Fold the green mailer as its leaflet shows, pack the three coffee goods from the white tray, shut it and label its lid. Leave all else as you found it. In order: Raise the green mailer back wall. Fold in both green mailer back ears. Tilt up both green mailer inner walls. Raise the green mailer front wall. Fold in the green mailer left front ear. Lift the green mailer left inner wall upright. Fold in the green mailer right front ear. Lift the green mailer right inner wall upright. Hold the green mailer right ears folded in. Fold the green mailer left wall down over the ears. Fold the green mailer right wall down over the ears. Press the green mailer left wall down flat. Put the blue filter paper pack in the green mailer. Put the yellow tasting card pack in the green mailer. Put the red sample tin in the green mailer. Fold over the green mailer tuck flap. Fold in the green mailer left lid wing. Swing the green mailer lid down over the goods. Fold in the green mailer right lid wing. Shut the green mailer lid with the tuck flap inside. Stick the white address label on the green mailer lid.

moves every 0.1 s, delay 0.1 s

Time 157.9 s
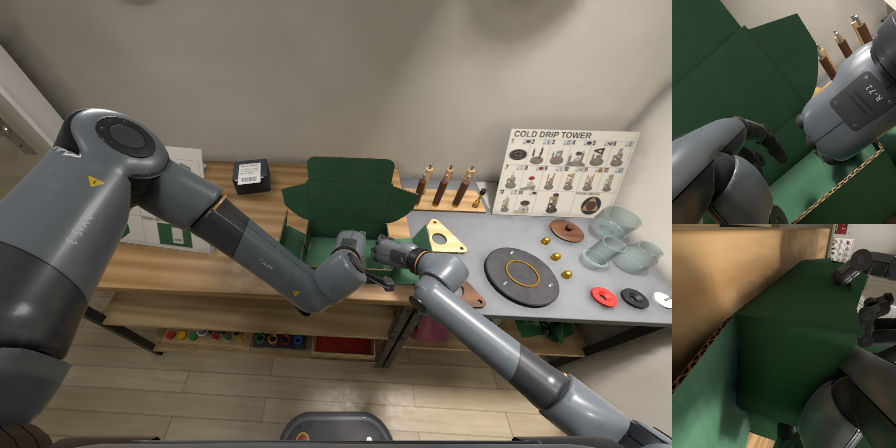C548 R535648363505551586400499506000t515533608i524547607m506545563r486543556e600610245 L513640345504597524486524404044t517496618i527414619m506456575r487460567e436544315 E500549

Lt500496500
hold
Rt505519490i499488491
Rt506520489 L501501503e489516499
Lt500498500e479532496
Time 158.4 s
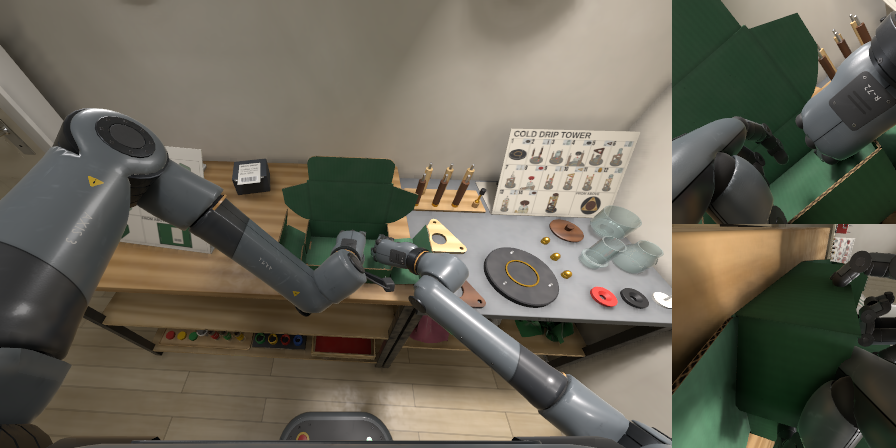C548 R535648363505552586400499506000t515533608i524547607m506545563r486543556e600610245 L513640345504597524486524404042t517494618i527414619m506456575r487460567e436544315 E500549

Le475538493
Le478538491
Le480541488
Le482543485
Lt501498499e485542483
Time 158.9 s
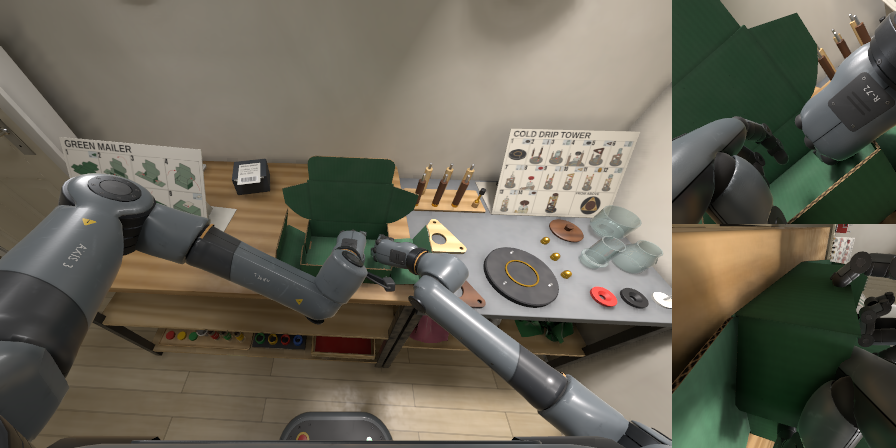C548 R535648363505552586400499507000t515533608i524547607m506545563r486543556e600610245 L513640345504597523486524404041t516493619i527414619m506456575r487460567e422567309 E500549

Le488540482
Le491539480
L501500503e494540477
Le497540475
Le500539474
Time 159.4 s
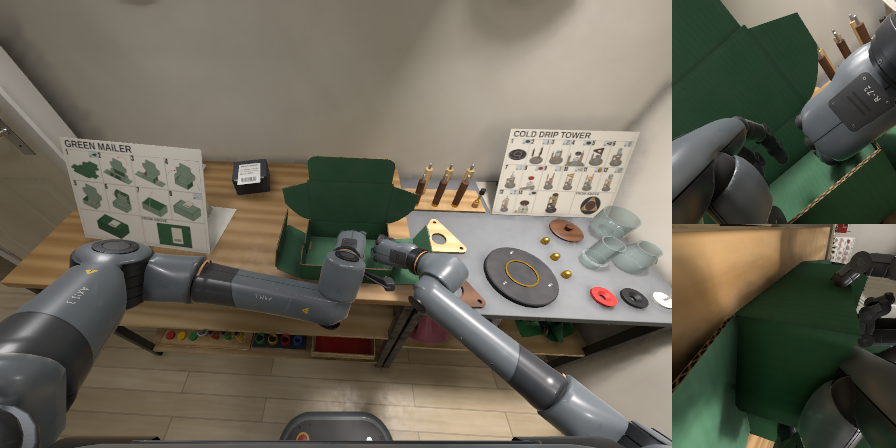C548 R535648363505552586400499507000t515533608i524547607m506545563r486543556e600610245 L513640345504597523486524404042t517494618i527414619m506456575r487460567e418588298 E500549

L491496499502506499500e484523474
L476489490506517498500
L462481484508525497500
L456476482508529496500t500501500
L454472485508529495500e436445458
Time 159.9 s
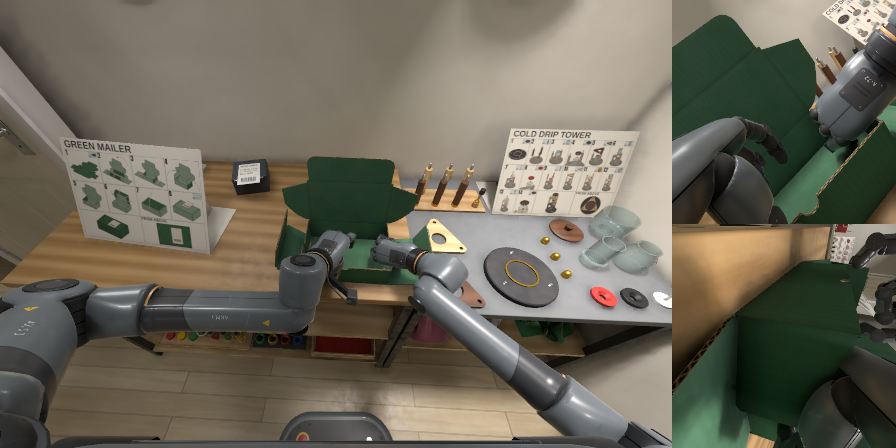C548 R535648363505552586400499507000t515533608i524547607m506545563r486543556e600610245 L499632339516594530457534416040t517492618i527414619m506456575r487460567e395583282 E500549

L453471489507528495500
L451472496505527495500
L448476503504525495500
L446481511503524496500
L447486519502523498500
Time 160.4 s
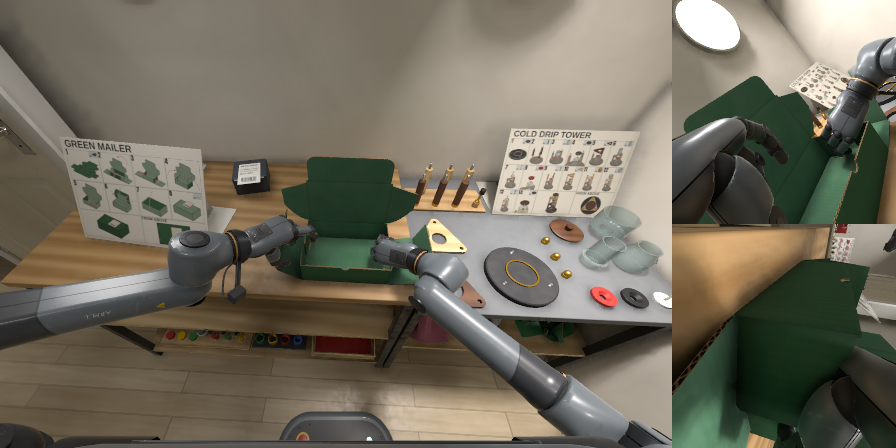C548 R535648363505552586400499506000t515533608i524547607m506545563r486543556e600610245 L476619338536589528430546445041t517493618i527414619m506456575r487460567e377562262 E500549

L451490530500521500500t500498500i500502500
L457495540499520503500t500492500i499509500m500500498r500500498e508503527
L465501545498518505500t500497496i500503497m500500501r500501500e514509539
L472507543497515506500t500493500i500507499m500500499r500500499
L480510535497512506500t500486498i499513497m500500497r500500498
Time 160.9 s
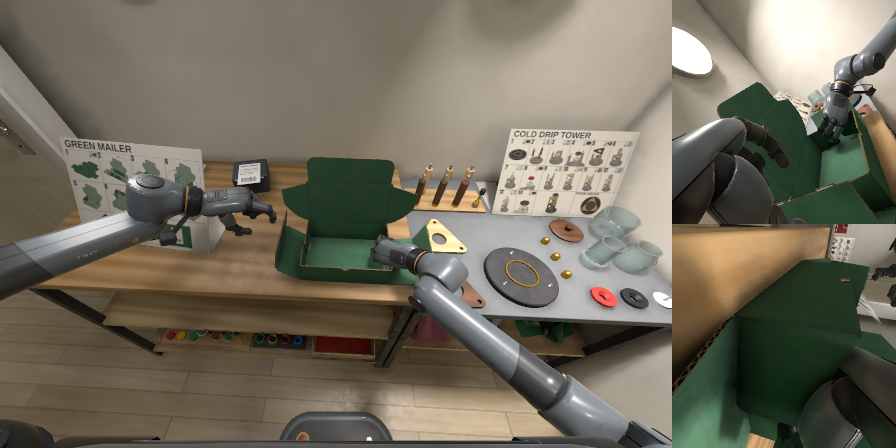C548 R535648363505552585400499506000t515533608i524547607m506545563r486543556e600610245 L452617357540591512412542477033t518488616i527420617m506456575r487460566e380563271 E500549

L487514523498508505500t499501499i500498500m500500501r500500501
L494512512499504503500t500496498i500503498m500500499r500500499
L498506505t501490497i500509496m500500498r500499498
Lt500505500i500496500m500500501r500500501
Lt500499500i500501500m500501500r500499500
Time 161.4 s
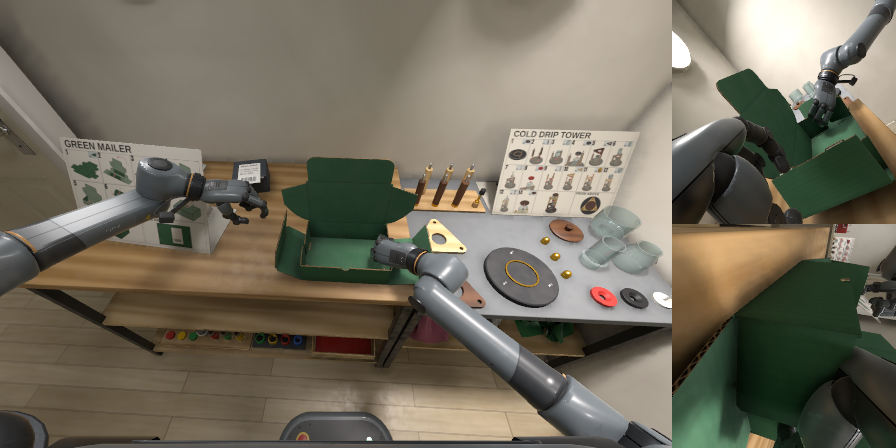C548 R535648363505552585400499506000t515533608i524547607m506545563r486543556e600610245 L448621363537593507409538483016t518477614i526431615m506456572r487459564e385566279 E500549

Lt500507496i501495495m500500503r500500503
Lt500506497i501495496
Lt500509499i501491500
L500500500
Lt500503501
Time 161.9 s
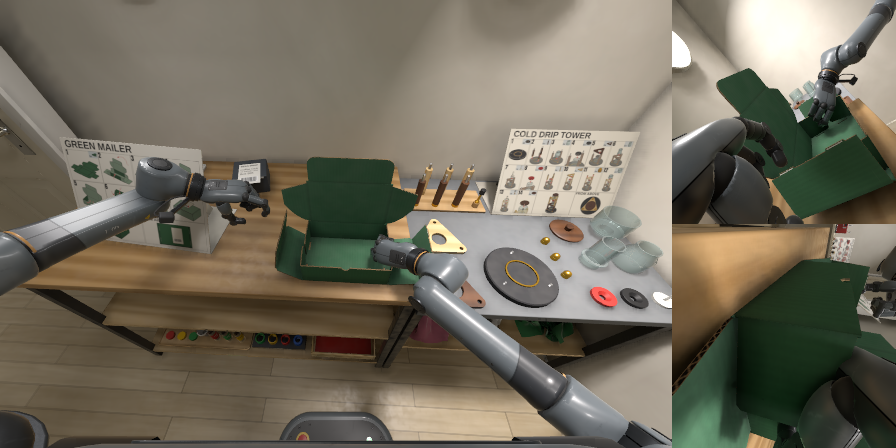C548 R535648363505552585400499506000t515533608i524547607m506545563r486543556e600610245 L448621363537593507409537483034t517489613i527419614m506456575r487459567e385566278 E500549

hold
L500501501
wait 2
Lt500502502i500497503m500500504
Lt500508507i501489508m500497520r500501513
Lt500517509i501481509m500476541r500492537
Lt500519506i502482505m500445543r497456552
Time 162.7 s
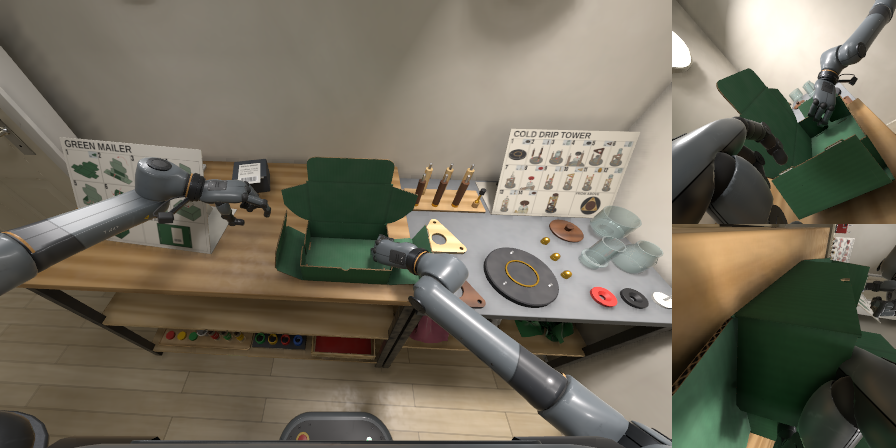C548 R535648363505552585400499506000t515533608i524547607m506545563r486543556e600610245 L447621363537593507409537483045t517494618i528410621m506456588r487461575e385566278 E500549

Li501491502m500447528r495439540
Lm500464508r496448517
Li500498500m500482500r497470500
Lt500503500r499487498
hold
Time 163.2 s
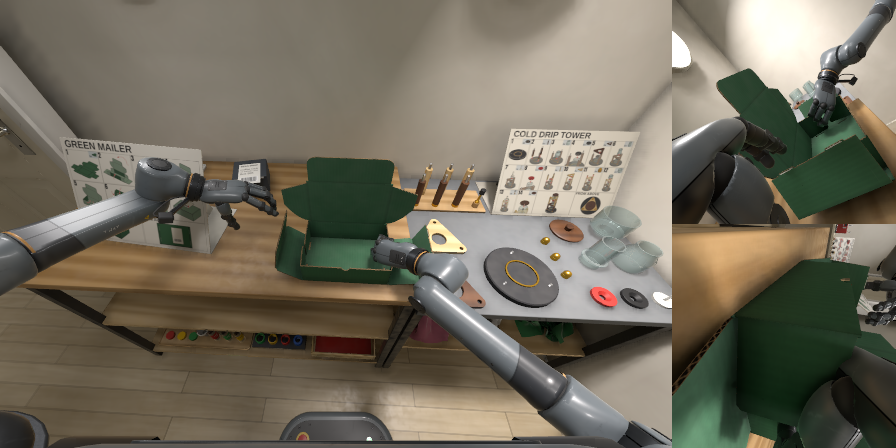C548 R535648363505552585400499506000t515533608i524547607m506545563r486543556e600610245 L447621363537593507409537483096t517511622i529396624m506399625r483400622e385566278 E500549

Lm500498500
hold
hold
L500503501t500498501i500502501m500502500r500502500
L500505501t500493502i499507501m500508500r501508500
L501506500t500491502i499509501m500507500
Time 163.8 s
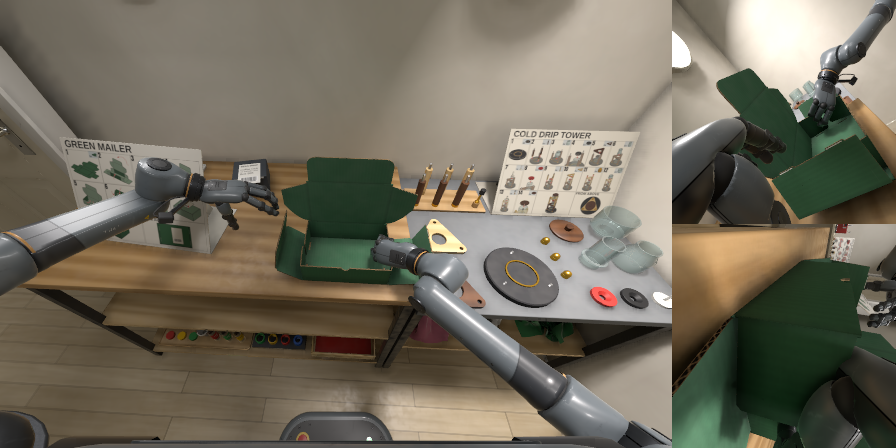C548 R535648363505552585400499506000t515533608i524547607m506545563r486543556e600610245 L447621363537593507409537483096t517513622i529394624m506393625r482394621e385566278 E500549

L500505500t500489503i500505502m500504500r501507500
L500505500t500499500i500501500m500501500r500501500
L500506501t500497500i499506500m500506500r500505500
L501506501t500495499i499508499m500512500r501510500
L501507501500500499500t500491499m500512500r501512500
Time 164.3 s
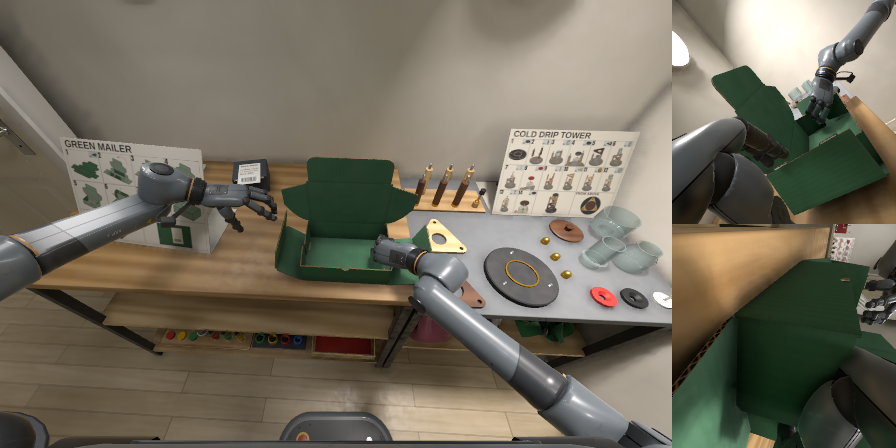C548 R535648363505552585400499506000t515533608i524547607m506545563r486543556e600610245 L447625363537593507409537483081t517503624i528407627m506403625r483404621e385568278 E500549

L502511501t500491500i500505499m500511500r501510500
L503514500501500498500t500491500i500503500m500505500r500505500
L504516500501500497500t500496500i500504500m500504500r500503500
L504517501501500497500t500498500i500504500
L504517501500500497500t500498500
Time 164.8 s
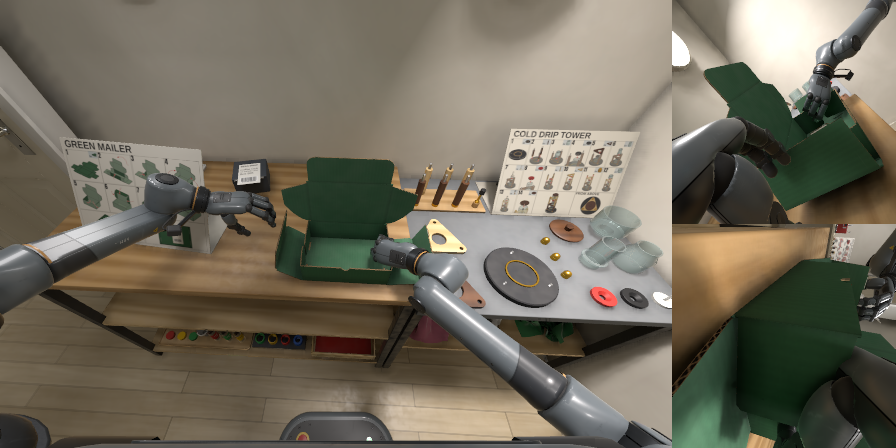C548 R535648363505552585400499506000t515533608i524547607m506545563r486543556e600610245 L449631362540591508410541483060t517491624i527413625m506416625r484416621e387573279 E500549

L507516500500500497500i500501500m500501500
L521510499501500495500t500486499i500506500m500505500
L535504499503501493500t500498500i500501500m500501500
L538503501510504495500t500487498i499509499m500504499
L533504504517507498500t500507500i500498500m500498500
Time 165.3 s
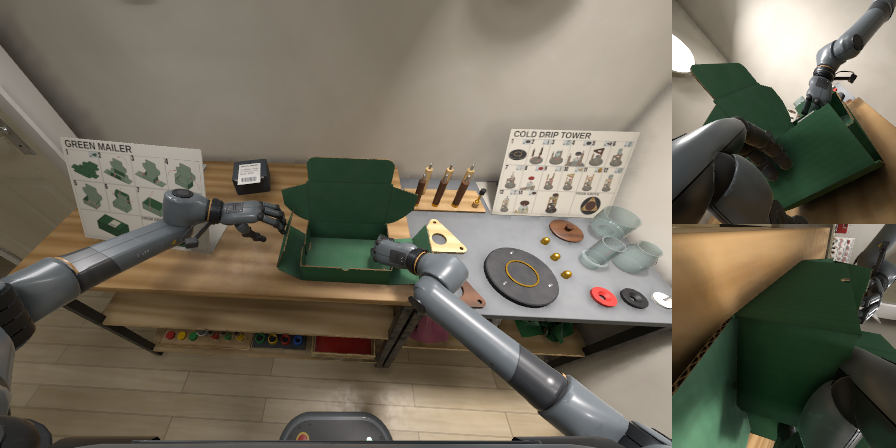C548 R535648363505552585400499506000t515533608i524547607m506545563r486543556e600610245 L460636362549587511414550487048t517484624i527419625m506419625r484417621e391581279 E500549

L527504505521509500500
L524502506524510501500i501494500
L524501506525510502500i500496500
L525501505523509503500m500499500
L526502502514504505500i500499500
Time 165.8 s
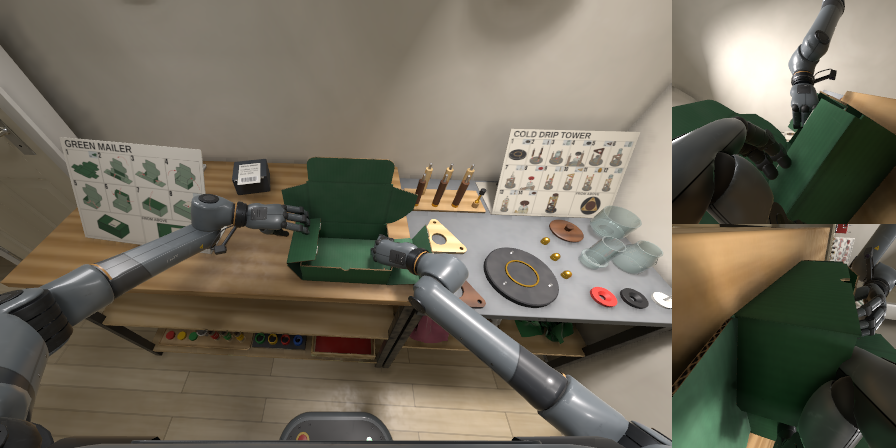C548 R535648363505552585400499506000t515533608i524547607m506545563r486543556e600610245 L474637365552577536415547523056t517489624i527416625m506418625r484417621e397587281 E500549

L525504499505498506500
L518510498501497505500t500499500i500501500
L509516499500497505500
L504513499502495508500
L504507498505493512500i500502500
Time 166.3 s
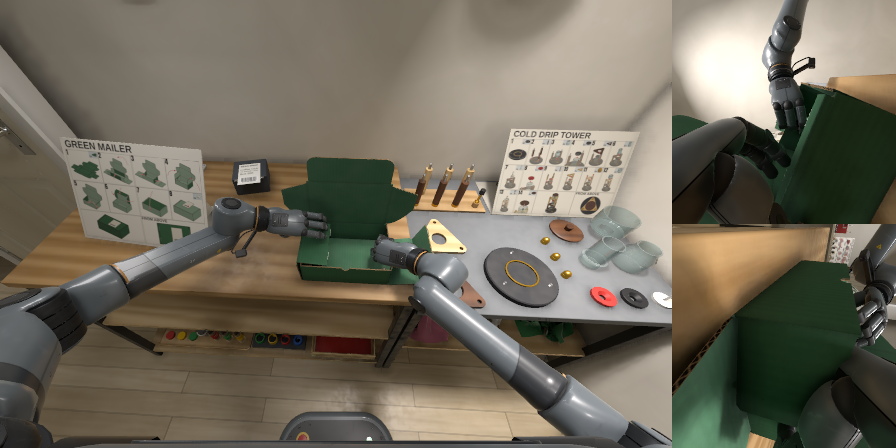C548 R535648363505552585400499506000t515533608i524547607m506545563r486543556e600610245 L483642365543579544410535525057t517490624i527415625m506417625r484417621e397587282 E500549

L504503497506492515500t500498500
L503503497507492514500t500497500i500500499m500503500r500503500
L502505499509494509500t500493500i500503500m500502500r501506500
L500508500510496505500
L498509500510497503500t500493499i500505500m500502499r500504500
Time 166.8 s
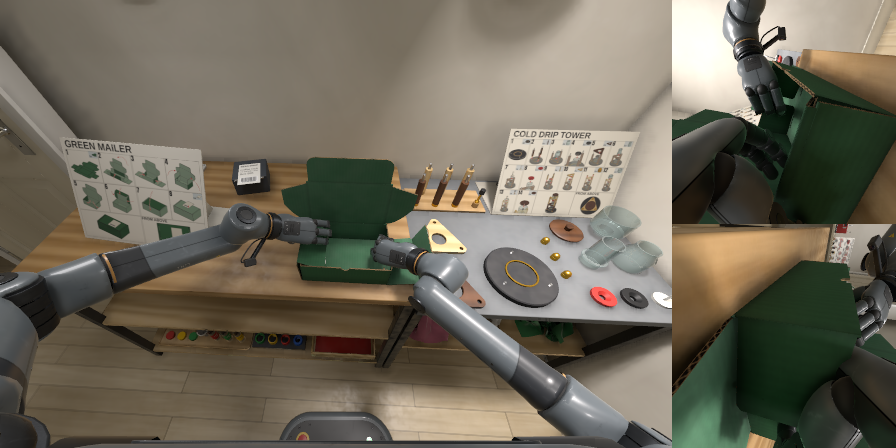C548 R535648363505552585400499506000t515533608i524547607m506545563r486543556e600610245 L483643364520579558402514516054t517488624i527417624m506419625r484419621e394580284 E500549

L498507501509497503500t501493499i500506500m500503499r500503500
L499505502508497503500t501494500i499507500m500504500r500503500
L498505503507497503500t501494500i499507500m500504500r500503500
L497504503506497502500t500493499i499508499m500504500r500503500
L497503503504498502500t500492499i499508499m500504500r500504500
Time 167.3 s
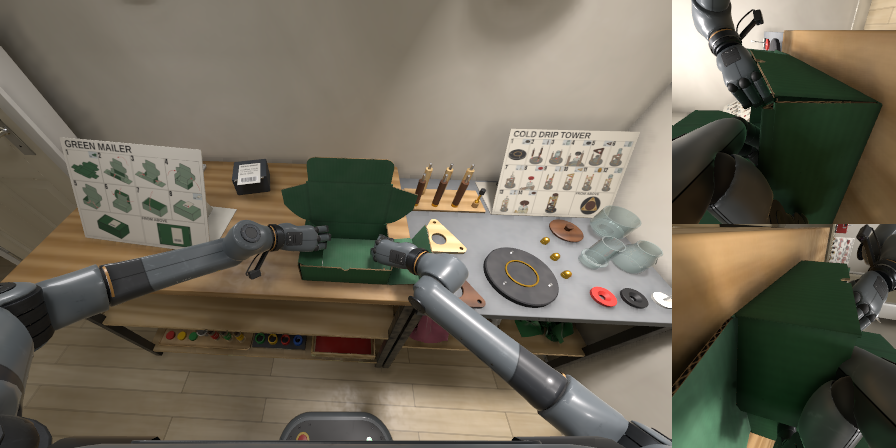C548 R535648363505552585400499506000t515533608i524547607m506545563r486543556e600610245 L482646365512568572401505511040t518479623i526422625m506423624r485425621e392582281 E500549

L497502502501499502500t500493499i499509499m500504500r500504500
L498501502500498502500t500493499i499509499m500504500r500504500
L498502501t500493499i499510499m500505500r500504500
L497501501500498502500t500492498i499509498m500505499r500504500
L496502501t500491498i499509498m500505499r500503500
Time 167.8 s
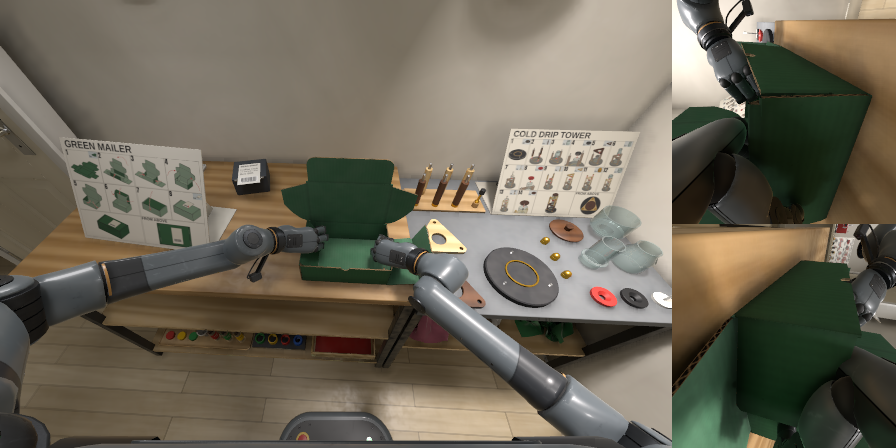C548 R535648363505552585400499506000t515533608i524547607m506545563r486543556e600610245 L480647365508567574400502508025t517471622i526429624m506430624r485431621e392577283 E500549

L496502501500498502500t501491498i499511498m500504499r500503500
L497502501500498502500t500491498i499512498m500503500
L497502501500497503500t501491498i499514497m500503500r500502500
L496502501t501489497i499515496m500504499r500502500
Lt502488497i499516496m500505499r500503500
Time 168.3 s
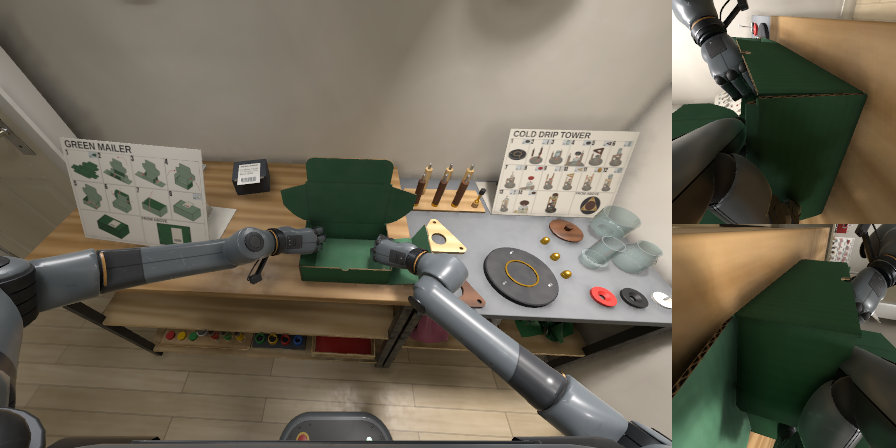C548 R535648363505552585400499506000t515533608i524547607m506545563r486543556e600610245 L479647365502567574400499504018t516467622i526430624m506435624r486435621e393570288 E500549

L497502502t502487496i499517495
Lt502487496i499518495m500506498
Lt502486495i499519495m500507498r500501500
Lt502485495r500501500
Lt503484495i499519495
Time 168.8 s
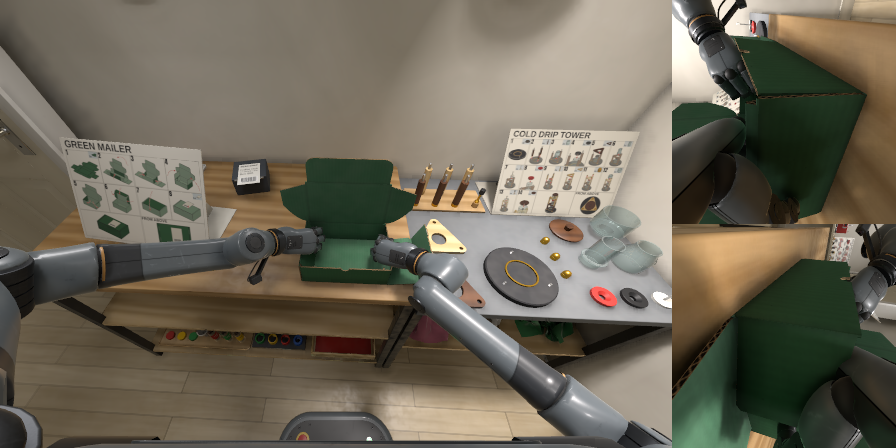C548 R535648363505552585400499506000t515533608i524547607m506545563r486543556e600610245 L479647365502567574400498504015t516466622i525432624m506436624r486438621e392570288 E500549

Lt503483494i499519494m500507497
Lt503481493i498520493m500508497r500502500
L498504503t504480493i498521493m500509497
L498510503
L498516502t504479492i498521493m500509497
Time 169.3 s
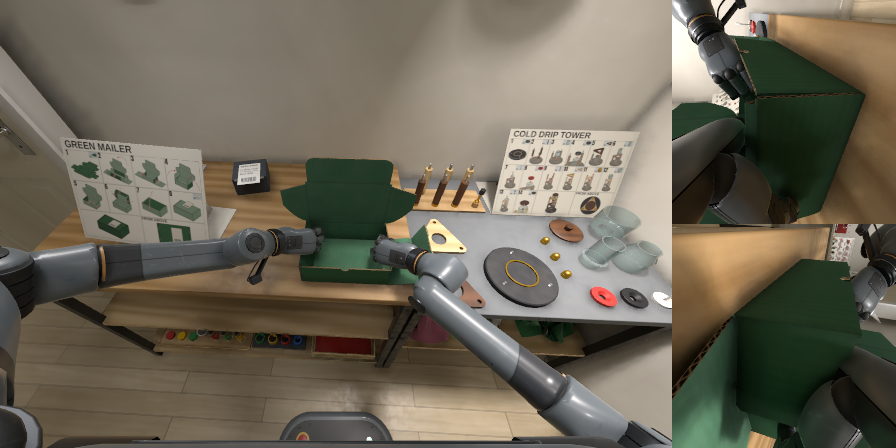C548 R535648363505552585400499506000t515533608i524547607m506545563r486543556e600610245 L479648365502567575400498504012t515465622i525434624m506438624r486440621e393572287 E500549

L499520502t505477491i498520493m500509496r500502500
L499517501t506477490i499516494m500508497
R501510500 L499507500t506473488i499511496m500505499
L499504501t507472487i499512495r500506498
L500509501t507472487i499514495m500507498
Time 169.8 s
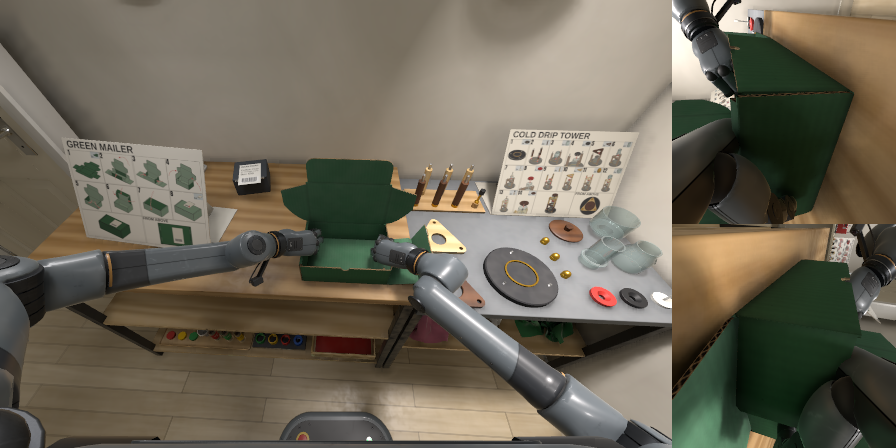C548 R534648363505552585400499506000t515533608i524547607m506545563r486543556e600611246 L478650366501567574400498503003t514462621i524443622m506442623r486441621e393573288 E500549

L500514501t507471486i499515494m500508497
L500516501t507470485i499515494r500506498
L500517501t507472487i499514495m500507498
L499515501t506478490i499510496m500505498r500505498
L499515501t506482493i499508497m500503499r500504499
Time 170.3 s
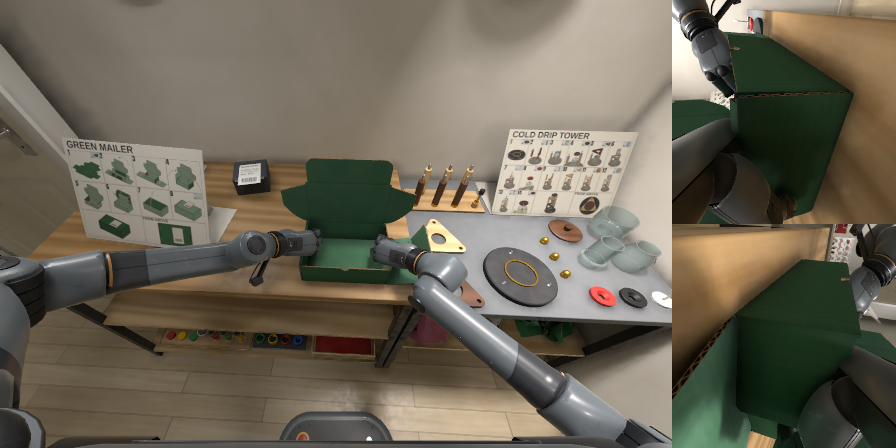C548 R535648364505551586400499507000t515533608i524547607m506545563r486543556e600611247 L478650366501567574400498503003t513462621i524443623m506442623r486442621e393574288 E500549

L500518501t505486495i500505498m500502499r500503499
L500520501t505489497i500504499m500501500
L499520501t505489497i500503499
L499520501
Ri499487490 Lt504489497
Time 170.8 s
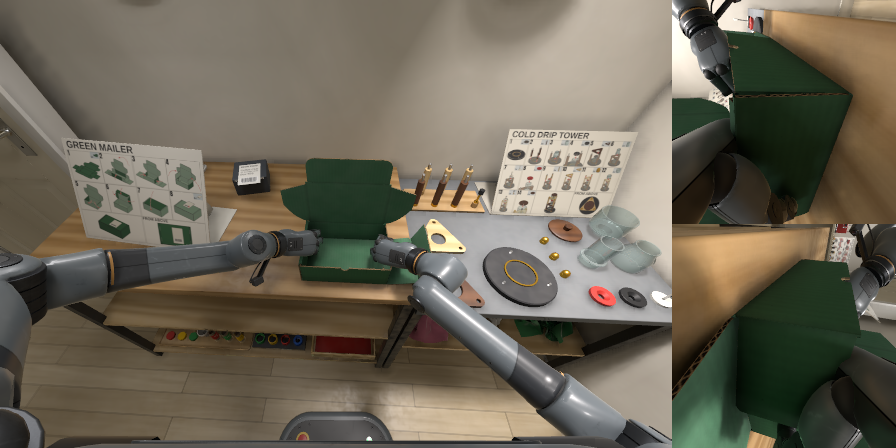C548 R534648364505551586400499507000t515533608i524548607m506545563r486543556e599611247 L478651367500568573400498502005t514464622i524443623m506442623r486442621e393574289 E500549

Lt504488496
Lt504487496i500505499m500502499
Lt504486495i500506498m500503499
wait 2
L499519500
L500520500
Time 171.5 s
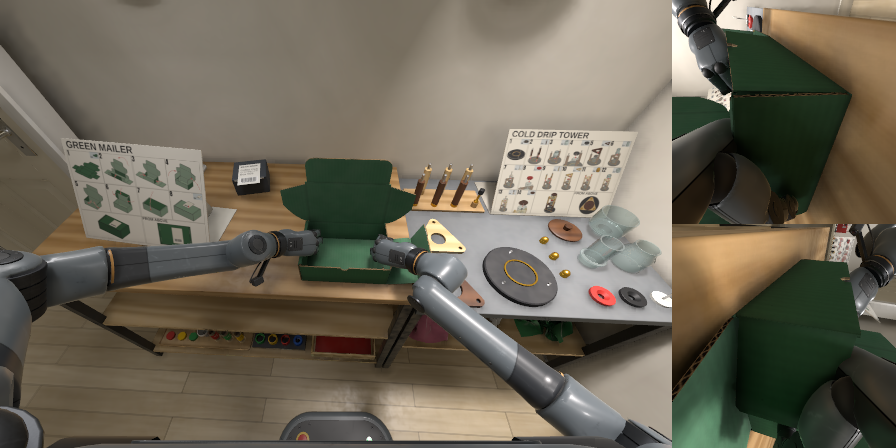C548 R534648364505551586400499507000t515534608i524548607m506545563r486543556e599611247 L478651367500568573400498501005t515463622i524442623m506441623r486442621e393573289 E500549

hold
hold
hold
L500516500
L502511500t504482494i499508498m500505499
L507507499502501502500t506472487i499515494m500508497r500506498
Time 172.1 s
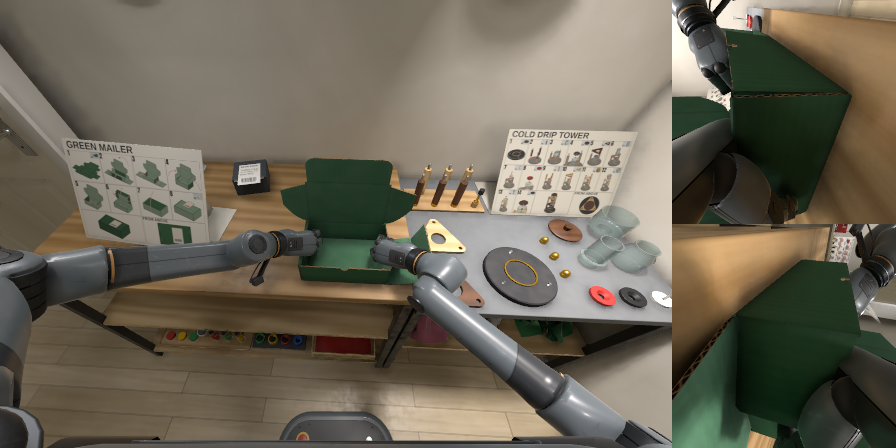C548 R534648364505552586400499507000t515533608i524548607m506545563r486543556e599611246 L478651366499569573400497502005t515463622i525442623m506441624r486442621e394572290 E500549

L504503499503499503500t507468484i499517493m500509496e509477518
L501503500503499501500t506470485m500509496e506487510
Lt506472487i499514494m500508497e501499501
Lt505475489i499512495m500507497
Lt505478491i499511496m500506498r500504498
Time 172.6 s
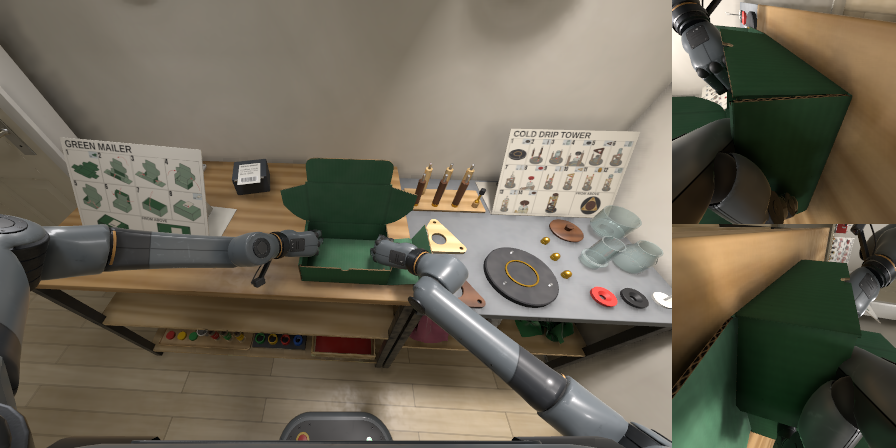C548 R535648363505552586400499507000t515533608i524548607m506545563r486543556e600611245 L478651365496568574400495500004t515463622i524443623m506442624r486442621e397563294 E500549

Lt504481493i499509497m500505498
Rt504517491i499489492 Lt504484494i499507497m500504498r500503499
R502508501503499499500t502507497i500495497 Lt503485495i499506498m500504499
R503506502502499499500t500499500i500500501 L500503501t503487496m500503499r500502499
R503503502501500499500t500499500i500501501 Lt503485495m500504499r500503499
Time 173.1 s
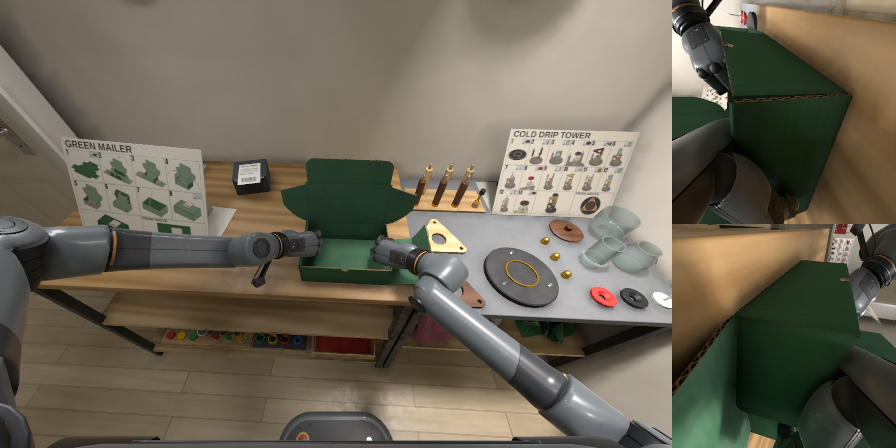C548 R535648363505552585400499506000t515533608i524548607m506545563r486543556e600610245 L479651365496568574400495500005t515463623i524442624m506442624r486442621e397564294 E500549

R503501503501500499500i500501500
R502498503500500500500i500501500
R502496503498500501500t500499500i500501500 Lt503486495
R501487503492499501500t501493499i501510500m500500503r500499503 Lt502487495m500503498
R500477502485499501500t502496500i501511501m500499506r500499505 Li500506498
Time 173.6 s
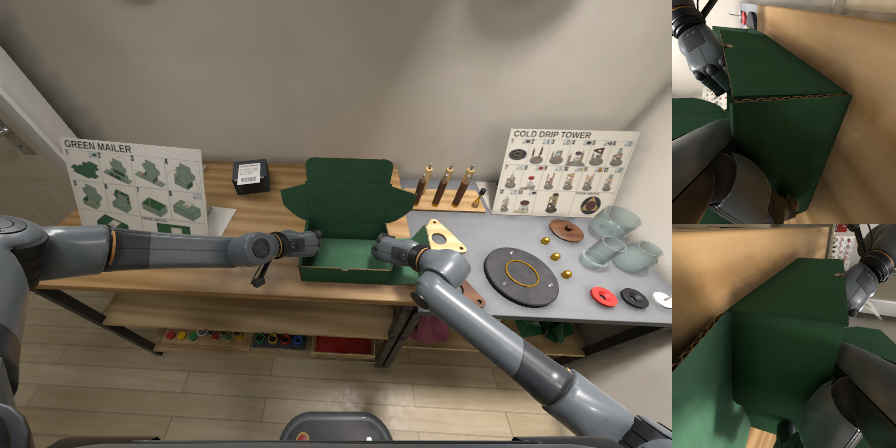C548 R536646363505558581400500507001t515530608i524551608m506545563r486543557e603607248 L478651365496567574400495500005t515463623i524442624m506442624r486442621e397563294 E500549

R499469501479499502500t502496500i501511501m500499507r500498506e521471533 Lt502486495
R499465500474499502500t502498500i501507501m500499507r500498506e518467538 Lt503484494i499507498m500504499
R499464498472499502500t501492499i501509500m500500505r500499505 Lt503480492i499509497m500505498
R500466495472499503500t500494500i500504500m500500504
R507472493474499506500t500493500i501507501r500500502
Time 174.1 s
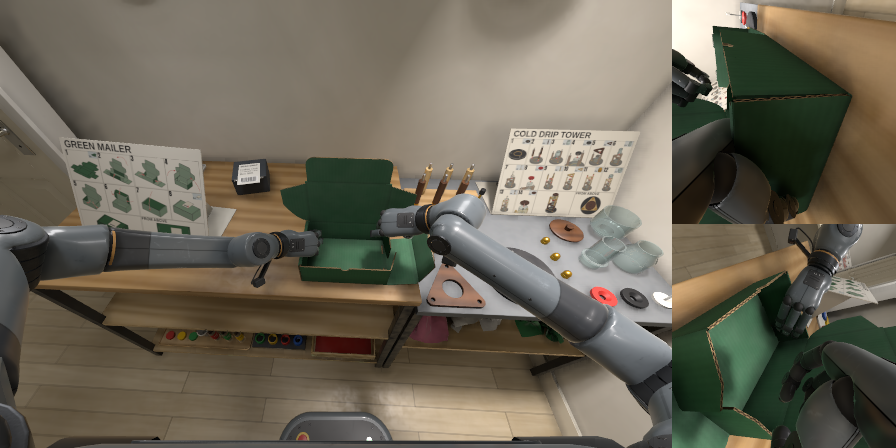C548 R537629361503588548400500507017t517521608i526566608m506543573r487541565e611591267 L478651365496568574400495500004t515463622i524443624m506442624r486442621e397563294 E500549

R517477494478500510500t500497500 Lt503481493
R529485496483502515500t500492502i501509500r500500501 Lt503482493i499508497
R540492498487504521500t500498500i500503500 Lt503483494
R549498498490505525500t500494504i500507500 Lt503484494i499507497
R553502498493506526500t500497502 Lm500504499
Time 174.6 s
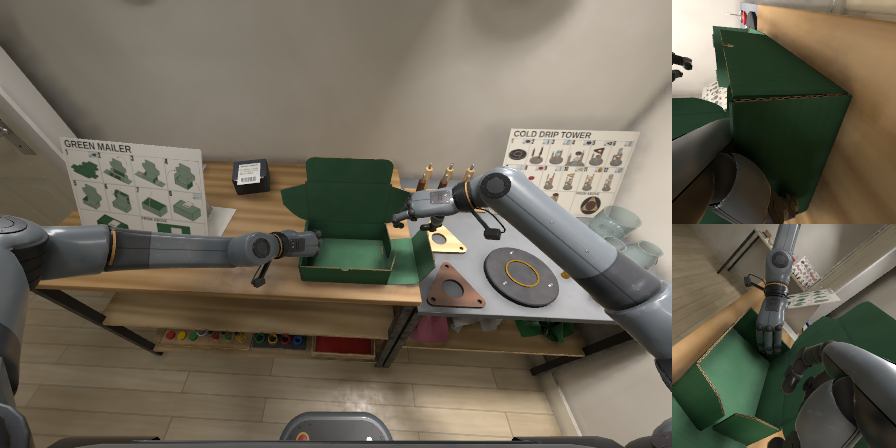C548 R553622358475595521405472514027t517515609i526574609m506543574r487541566e616587263 L478651365496568574400495500004t515463623i524443624m506442624r486442621e397563294 E500549

R549505498494506524500t500494505i500508505
R542508499495505521500t500497503 Lt503483494
R530512500496503515500t500499501
R518515500497502509500
R508511500
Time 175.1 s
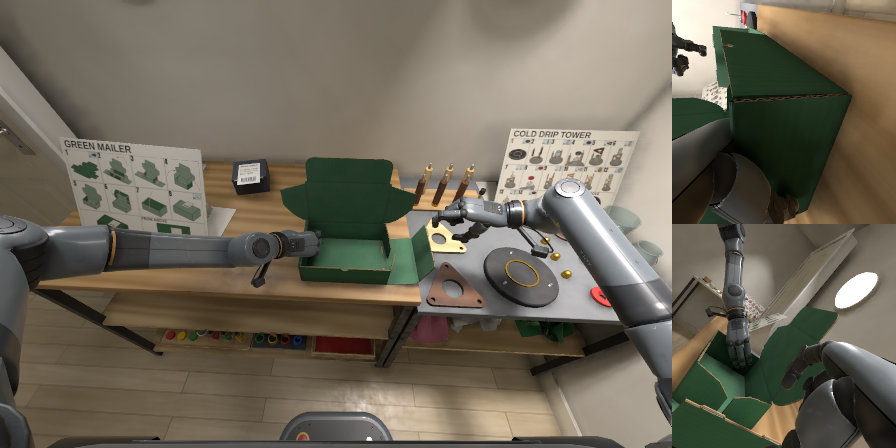C548 R571626357447583517421444525036t517511613i527582614m506543574r487541566e613593258 L478651365496568574400495500005t515464623i524443623m506442624r486442621e397563294 E500549

hold
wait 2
R500501501
Ri500500501m500500501 Lt502484494i500506498
Rt500497504i500505505m500501508r500499503
Rt500489509i501514510m500511530r501497519
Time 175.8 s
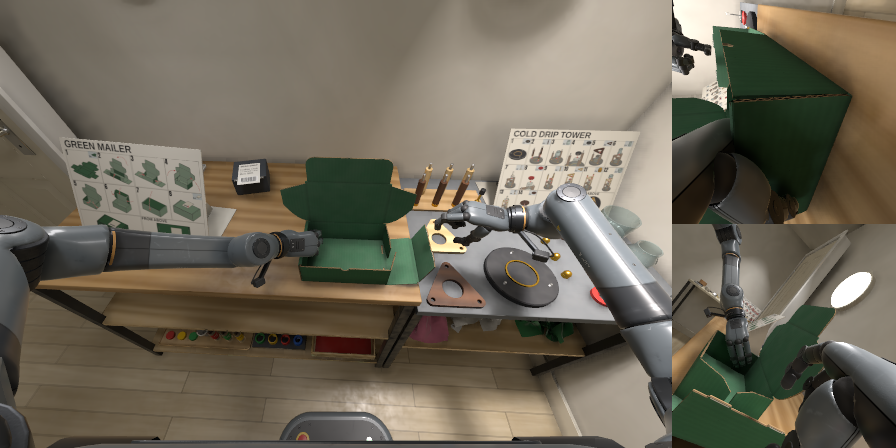C548 R571627357447583517421444525037t517510613i527583616m506543576r487540567e613594258 L478651365496568574400495500005t515463623i524442624m506442624r486442621e397563294 E500549

Rt500481509i501518508m500539546r499519545
Rt500481505i502517503m500560539r496552551
Rm500545521r495566533
Rm500526503r496549510
Rt500498499m500512499r498520499
